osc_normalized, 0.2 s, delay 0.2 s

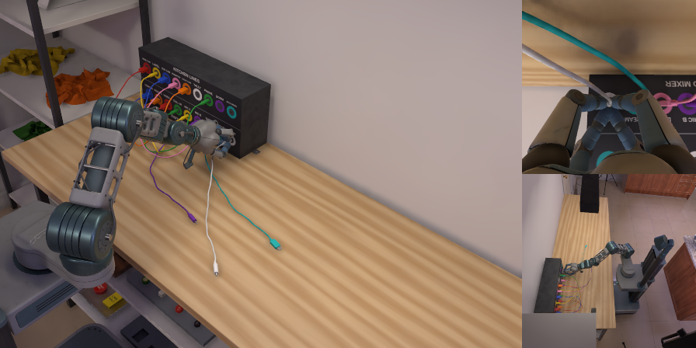R 708 -4 71, 86 -2 -51, 38 70 61, 6, tips 0 -16 155, 17 0 156, 0 9 151, -8 0 151. Base. Camera -324 -940 1026, 63 48 -62, 64 -77 5

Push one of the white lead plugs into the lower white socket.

[0.024, -0.004, -0.001, 0.001, -0.034, -0.003, 1.00, 0.000, 0.000, 0.000, 0.000, 0.000, 0.000, 0.000, 0.000, 0.000, 0.000, 0.000, 0.000, 0.000, 0.000, 0.000]
